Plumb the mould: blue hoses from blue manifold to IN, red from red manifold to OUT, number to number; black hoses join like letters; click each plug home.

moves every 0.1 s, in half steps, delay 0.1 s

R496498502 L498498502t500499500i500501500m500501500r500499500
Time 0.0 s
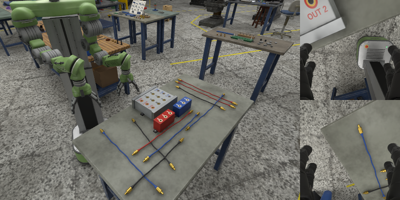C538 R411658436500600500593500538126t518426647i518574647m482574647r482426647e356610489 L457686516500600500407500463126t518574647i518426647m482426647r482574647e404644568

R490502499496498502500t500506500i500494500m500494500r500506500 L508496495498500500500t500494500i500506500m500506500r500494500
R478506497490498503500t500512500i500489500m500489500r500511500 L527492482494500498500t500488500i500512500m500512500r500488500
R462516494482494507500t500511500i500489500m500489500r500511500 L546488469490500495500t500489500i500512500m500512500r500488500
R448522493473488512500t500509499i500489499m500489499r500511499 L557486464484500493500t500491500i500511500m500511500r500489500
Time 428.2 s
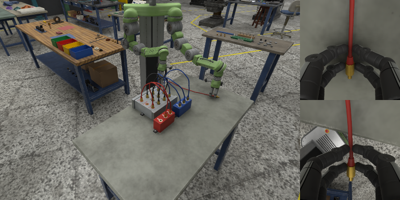C538 R524704592498600501453500412002t518493646i518511647m482515646r482489645e472657646 L627714541502600499545500589005t519511647i518489647m482484647r482516646e588655609

Lt500492499i500507499
Lt500488494i500516492m500513495r500486494
Lt500470481i500540472m500538478r500461476
Lt500457465i500555446m500553455r500446453
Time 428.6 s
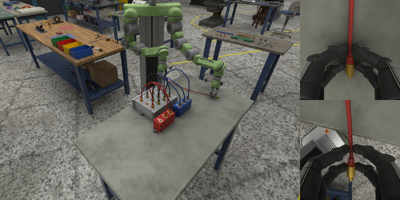C538 R524704592498600501453500412002t518493646i518511647m482515646r482489645e472657646 L627713541502600499545500589004t519509649i518490648m482485646r482516647e588655609

L496506502t500453459i500557437m500555446r500445446
L496498502i500557438m500554447r500446448
R500496500 L496488502t500454460
R500486494498498498500e507504492 L494474502498498498500m500554448
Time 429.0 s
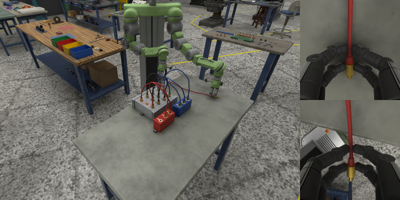C538 R524704592498600501453500412002t518493646i518511647m482515646r482489645e472657646 L627714541502600499545500589003t519509647i518490647m482487645r482513645e588655609

R503470484e511504483 L492458501492496497500t500454461i500557439
R508450468498494494500e520500469 L486446501484492499500
R513434455497488488500e525494458 L480436501476488498500
R515428449495484484500e519490455 L472434498470484500500
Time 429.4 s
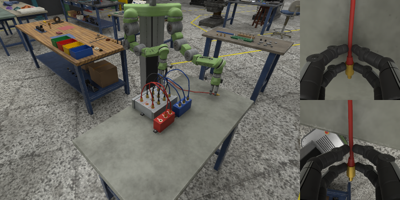C538 R526696587501600500456500410002t518493646i518511647m482515646r482489645e476657641 L625705540503600491541507591003t519509647i518490647m482487645r482513645e585658614

R515430449493482480500e513480461 L464430498466484502500e489516521
R513430453493480478500e506476462 L460428497462482503500e480534537
R511432455496480476500 L460426497460482505500e477536539
R507432458496480474500 L458424499457482507500e479532539
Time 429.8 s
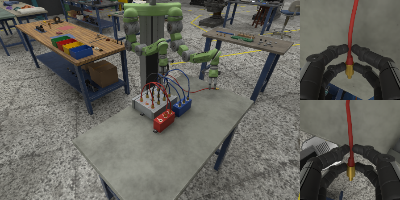C538 R529684577514599498467502406002t518493646i518511647m482515646r482489645e477653635 L619692539505595470531527591003t519509647i518490647m482487645r482513645e582663620

R507430460496480472500 L460418497457482509500e480524537
R504432464496482472500 L458422499457482513500e480526537
R502432464496484470500 L458420499455482513500e479524539
R500432466498484470500 L458418499453484515500
